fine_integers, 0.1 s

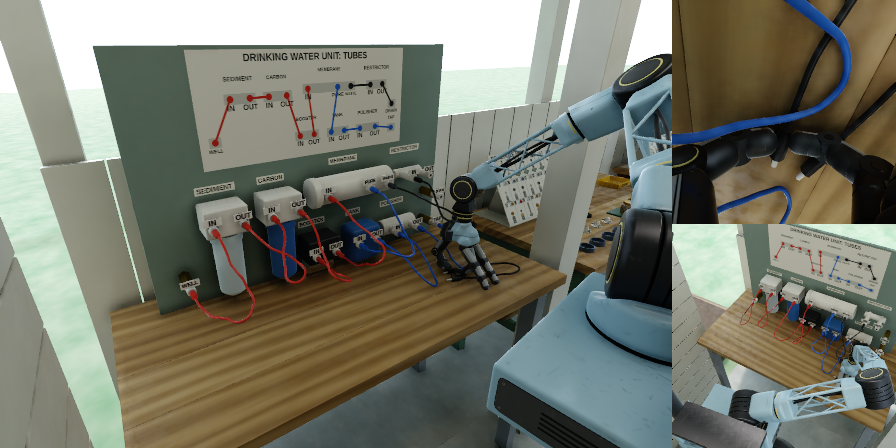R 588 -328 5, 0 11 -99, -100 -2 0, 9, tips 0 -18 157, 30 126 156, 0 14 158, -30 127 155. Base. Camera 8 627 636, 71 -58 -39, -64 -76 -3
58767,-32809,503,-21884,21398,1255,885,0,-1817,15655,3034,12570,15609,0,1398,15822,-3034,12659,15477,0,0,0

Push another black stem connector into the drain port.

55117,-32273,3086,-21497,21766,1236,0,0,-442,14808,3034,12542,15624,0,-814,14478,-3034,12670,15464,5,0,0
